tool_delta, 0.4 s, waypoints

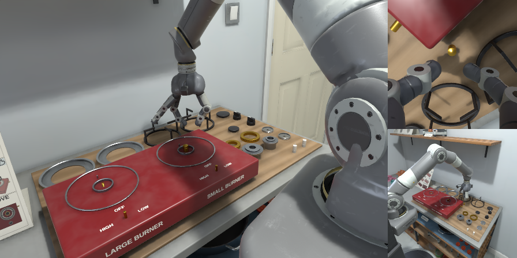R -33 370 839, 0 100 0, -99 0 16, 28, tips 0 -27 176, 30 124 157, 0 24 178, -30 124 157. Base. Camera 1289, -3 43 90, 100 6 0

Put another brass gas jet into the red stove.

R501501553500499499500t500502500i500500500m500499500r500500500
